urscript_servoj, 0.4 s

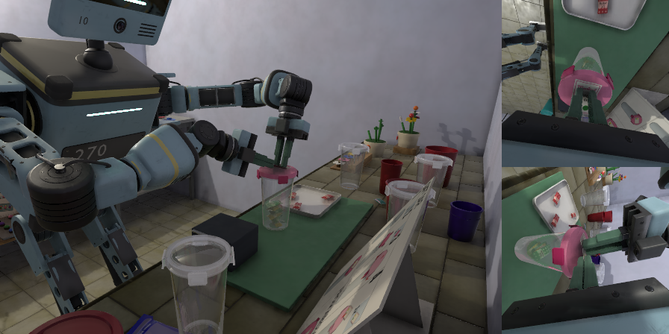R joints 99 11 -79 101 -146 43 -53, 528 180 206, 48 78 -39, 10 39 92, 0. L joints 121 49 -86 92 108 -84 -51, 541 226 199, -1 -35 -94, 100 -7 1, 12. Torso joints 405. Base. Camera 898 -572 450, -47 83 -29, 87 50 2
servoj([1.7340, 0.1895, -1.3869, 1.7581, -2.5458, 0.7509, -0.9275]) # right
rq_move(254) # right
servoj([2.1106, 0.8616, -1.5030, 1.6120, 1.8902, -1.4582, -0.8874]) # left
rq_move(228) # left
set_torso([0.405])
set_base([0.000, 0.000, 0.0000])

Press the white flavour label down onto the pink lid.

rq_move(223) # right
servoj([2.1044, 0.8612, -1.5067, 1.6127, 1.8862, -1.4530, -0.8887]) # left
